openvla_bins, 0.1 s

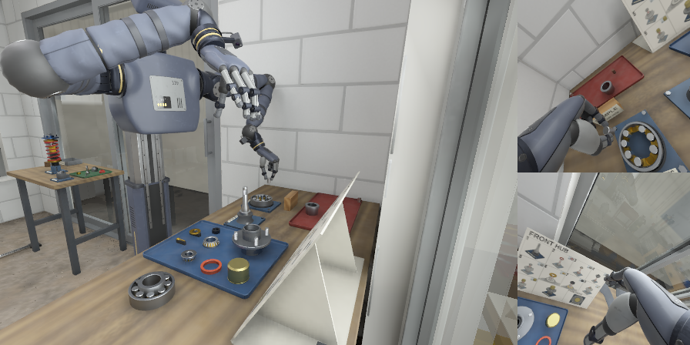R -49 -125 527, -2 97 24, 74 17 -64, 96, tips 15 -12 123, 21 106 124, 4 106 125, -13 107 122, -28 104 102. L 47 21 1131, -1 97 24, -91 -11 39, 4, tips 15 -32 124, 16 -59 126, 7 -44 68, -10 -41 61, -21 -40 55. Base. Camera 426, 2 -97 -24

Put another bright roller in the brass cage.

128 128 128 128 128 128 255 128 128 128 128 128 128 128 128 128 128 128 128 128 128 128 115 139 131 128 133 128 0 128 128 128 128 128 128 128 128 128 128 128 128 128 128 128 128 128 128
